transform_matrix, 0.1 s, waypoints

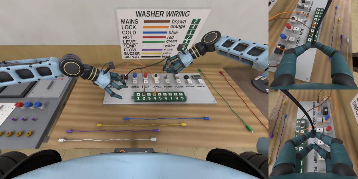R 535 -201 196, 0 68 -73, 100 0 0, 7, tips 19 -11 130, 19 12 131, -19 5 130, -19 -5 130. L 413 69 195, 16 -66 -74, -97 -23 0, 8, tips 19 12 131, 19 -12 131, -19 -57 132, -19 59 131. Base. Camera 127 -1 561, 58 0 -81, -1 -100 0
right matrix: 0.003 1.000 0.002 0.535 0.730 -0.004 0.683 -0.201 0.683 -0.001 -0.730 0.196; gripper: 0.007; thumb: 0.019 -0.011 0.130; index: 0.019 0.012 0.131; middle: -0.019 0.005 0.130; ring: -0.019 -0.005 0.130
left matrix: 0.168 -0.973 0.159 0.413 -0.716 -0.231 -0.659 0.069 0.678 -0.003 -0.735 0.195; gripper: 0.008; thumb: 0.019 0.012 0.131; index: 0.019 -0.012 0.131; middle: -0.019 -0.057 0.132; ring: -0.019 0.059 0.131
base: 0.000 0.000 0.000

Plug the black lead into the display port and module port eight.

right matrix: 0.001 1.000 0.005 0.535 0.730 -0.004 0.684 -0.201 0.684 0.003 -0.730 0.196; gripper: 0.000; thumb: 0.019 0.011 0.118; index: 0.019 -0.023 0.107; middle: -0.019 -0.027 0.107; ring: -0.019 0.026 0.106
left matrix: 0.168 -0.973 0.158 0.413 -0.716 -0.231 -0.659 0.069 0.678 -0.003 -0.735 0.194; gripper: 0.000; thumb: 0.019 -0.005 0.123; index: 0.019 0.017 0.114
base: 0.000 0.000 0.001
